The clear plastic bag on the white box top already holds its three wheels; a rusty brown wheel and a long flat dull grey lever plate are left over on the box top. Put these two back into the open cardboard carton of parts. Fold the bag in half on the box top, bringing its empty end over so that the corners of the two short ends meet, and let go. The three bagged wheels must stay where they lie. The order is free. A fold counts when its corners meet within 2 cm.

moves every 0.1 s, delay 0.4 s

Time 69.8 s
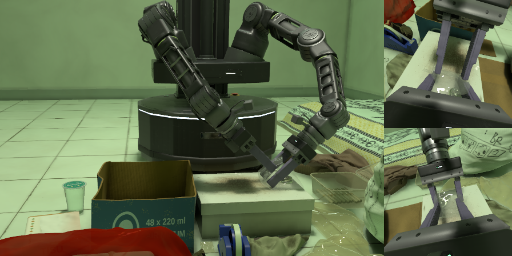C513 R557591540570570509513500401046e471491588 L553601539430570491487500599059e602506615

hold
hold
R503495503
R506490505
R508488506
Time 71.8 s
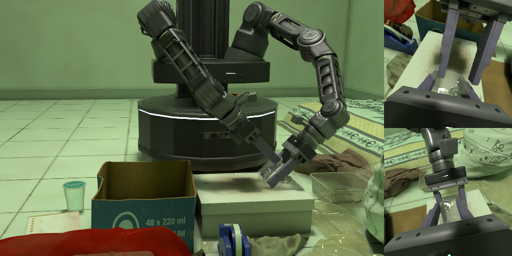C513 R560586542570570509513500401046e470485588 L553601539430571491487500599059e602506615

hold
hold
hold
hold
hold
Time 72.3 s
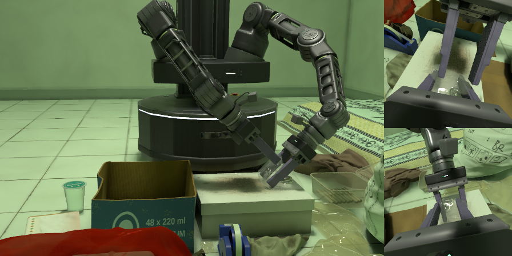C513 R560586542570570509513500401046e470485588 L553601539430571491487500599059e602506615

hold
hold
hold
hold
hold
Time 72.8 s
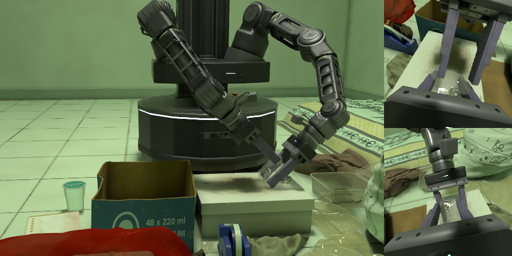C513 R560586542570570509513500401046e470485588 L553601539430571491487500599059e602506615

hold
hold
hold
hold
hold
hold
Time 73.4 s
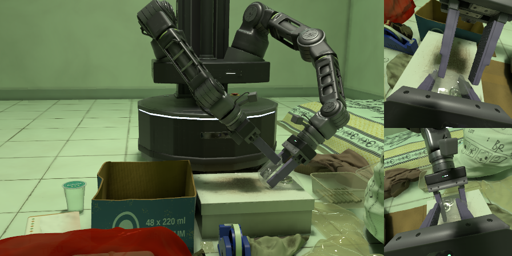C513 R560586542570570509513500401046e470485588 L553601539430571491487500599059e602506615

hold
hold
hold
hold
hold
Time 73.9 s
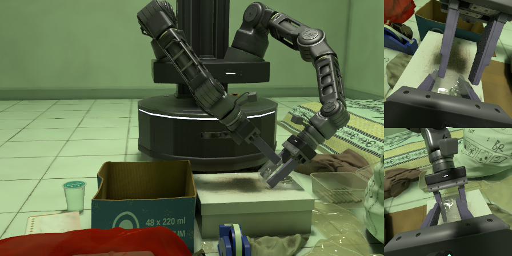C513 R560586542570570509513500401046e470485588 L553601539430571491487500599059e602506615

hold
hold
hold
hold
hold
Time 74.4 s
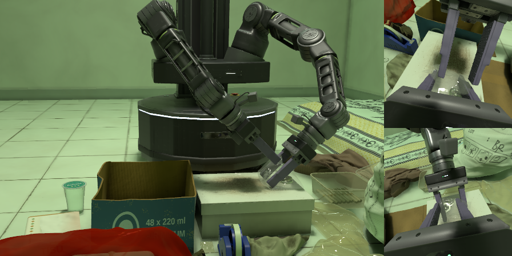C513 R560586542570570509513500401046e470485588 L553601539430571491487500599059e602506615

hold
hold
hold
hold
hold
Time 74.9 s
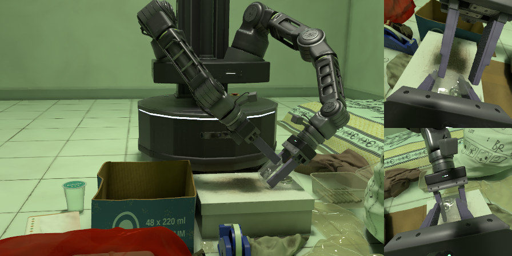C513 R560586542570570509513500401046e470485588 L553601539430571491487500599059e602506615

hold
hold
hold
hold
hold
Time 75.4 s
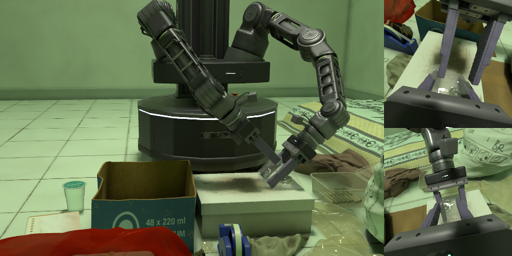C513 R560586542570570509513500401046e470485588 L553601539430571491487500599059e602506615

hold
hold
hold
hold
hold
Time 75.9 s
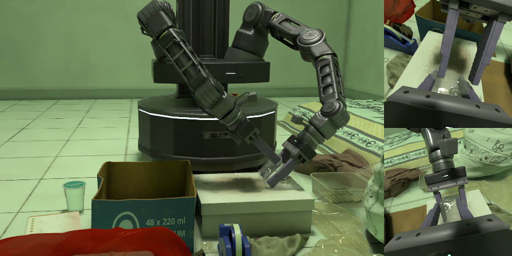C513 R560586542570570509513500401046e470485588 L553601539430571491487500599059e602506615

hold
hold
hold
hold
hold
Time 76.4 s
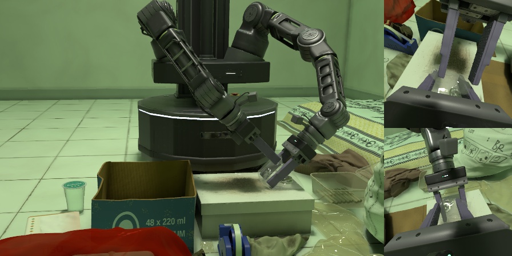C513 R560586542570570509513500401046e470485588 L553601539430571491487500599059e602506615

hold
hold
hold
hold
hold
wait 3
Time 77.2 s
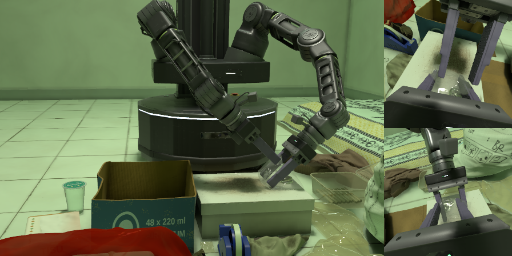C513 R560586542570570509513500401046e470485588 L553601539430571491487500599059e602506615

hold
hold
hold
hold
hold
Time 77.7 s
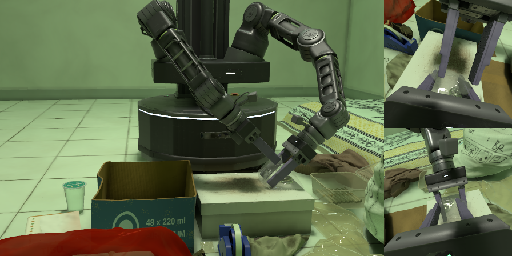C513 R560586542570570509513500401046e470485588 L553601539430571491487500599059e602506615

hold
R495495498500500502500
R490490495
R490489494500500502500
R491491496500500502500
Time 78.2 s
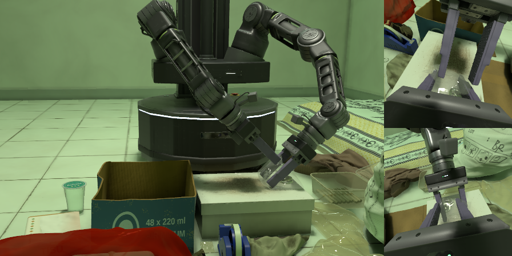C513 R560586542570570509513500401046e470485588 L553601539430571491487500599059e602506615

R495495498500500502500
R498499499
hold
hold
hold
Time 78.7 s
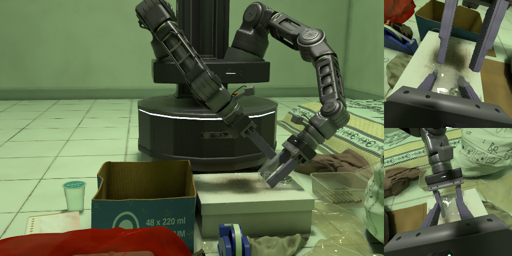C513 R556581540568573509513500401046e468480587 L553601539430570491487500599059e602506615

hold
hold
hold
hold
hold
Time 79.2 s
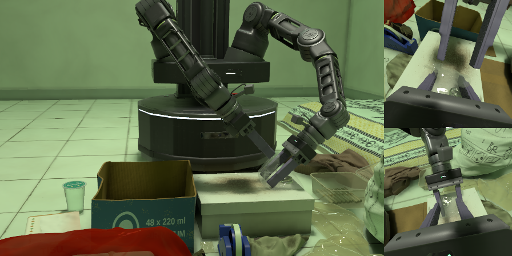C513 R555581540568573509512500401046e469480587 L553601539430571491487500599059e602506615

hold
hold
hold
hold
hold
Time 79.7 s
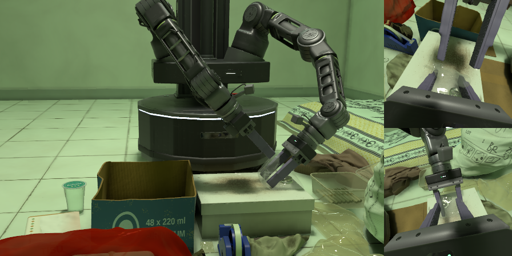C513 R555581540568573509512500401046e469480587 L553601539430571491487500599059e602506615

hold
hold
hold
hold
hold
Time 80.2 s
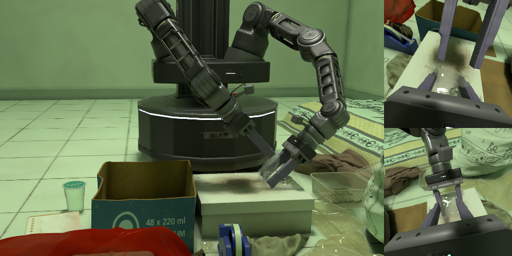C513 R555581540568573509512500401046e469480587 L553601539430571491487500599059e602506615

hold
hold
hold
hold
hold
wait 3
